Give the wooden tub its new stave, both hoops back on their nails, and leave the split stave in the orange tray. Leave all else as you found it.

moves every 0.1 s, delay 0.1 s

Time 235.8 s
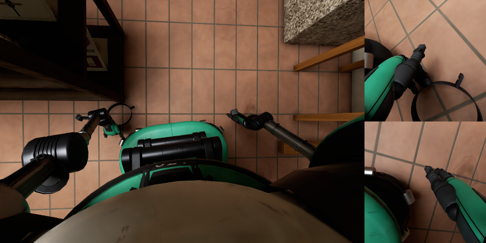C594 R576689234474573437529568567030t556604574i527643597m504653602r483645598l461623585e607566206 L416721240501597526498474597000t556396574i521444622m505438625r488450614l460378585e433591227 E492562

Lm501506499
Lt506509507m501507499
hold
Lt507510507m500508498
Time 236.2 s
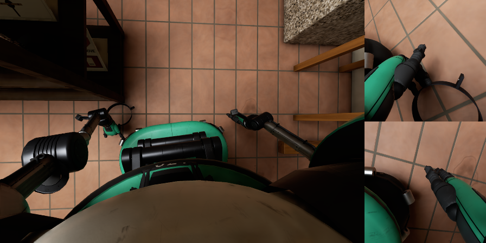C594 R576689234474573437529568567030t556604574i527643597m504653602r483645598l461623585e607566206 L416721240501597526498474597000t557398575i522444622m506438626r489453614l460378585e433591227 E492562

Lt512513506i499509497
Lt513514506i499508497m500509498
Lt514515505m500509497
Lt513515504
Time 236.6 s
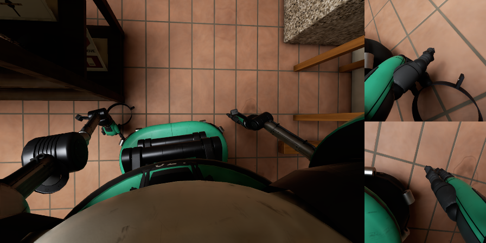C594 R576689234474573437529568567030t556604574i527643597m504653602r483645598l461623585e607566206 L416721240501597526498474597000t569413585i522445623m507438627r489453614l460378585e433591227 E492562

Lt512515503m499510496
Lt510515502i499507497
Lt508515502
Lt508515501i499506498
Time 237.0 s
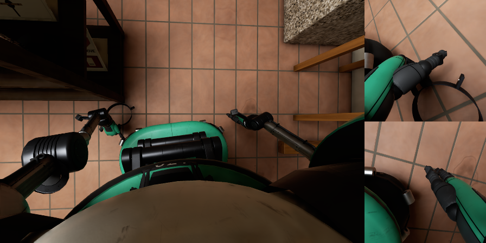C594 R576689234474573437529568567030t556604574i527643597m504653602r483645598l461623585e607566206 L416721240501597526498474597000t584431589i522445622m506438627r489453614l460378585e433591227 E492562

Lt508516500m499510496
Lt508517499
Lt501499497m500511496
Lt503509498i500505498m500511496
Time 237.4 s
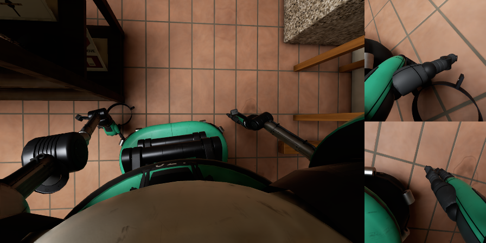C594 R576689234474573437529568567030t556604574i527643597m504653602r483645598l461623585e607566206 L416721240501597526498474597000t593449590i522445623m506438627r489453614l460378585e433591227 E492562

Lt502509498
Lt508518497m499512495
Lt508519497
Lt507520497
